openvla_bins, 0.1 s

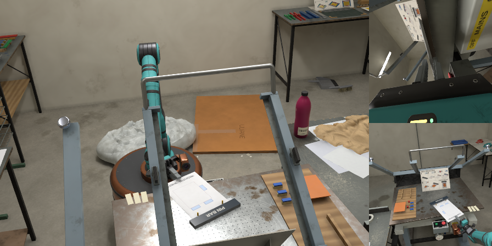R -28 250 1772, 53 39 -75, 6 87 49, 14. Base. Camera 1090, -6 -87 -49

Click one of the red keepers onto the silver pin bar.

126 124 132 129 129 128 33 128 128 128
